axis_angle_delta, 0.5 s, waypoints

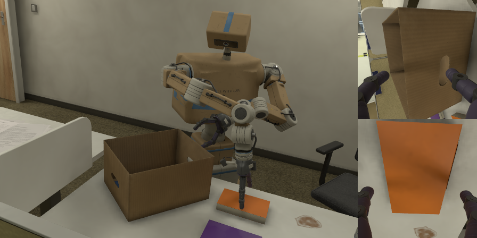R 566 -170 64, 14 14 -98, -70 71 0, 126, tips 0 -74 146, 0 74 147. L 301 -242 180, 11 -90 -42, -5 42 -91, 86, tips 0 51 146, 0 -51 147. Camera 1367 -827 734, -85 38 -37, 38 92 8

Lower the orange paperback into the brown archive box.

right position: -0.1 0.0 -2.3; rotation: -0.44 -0.40 0.80 0.7; thumb: 0.0 0.1 0.0; index: 0.0 0.0 0.0
left position: 0.4 -2.3 -1.3; rotation: 0.56 0.02 -0.83 0.1; gripper: 5.9; thumb: 0.0 -1.3 0.0; index: 0.0 1.5 0.0
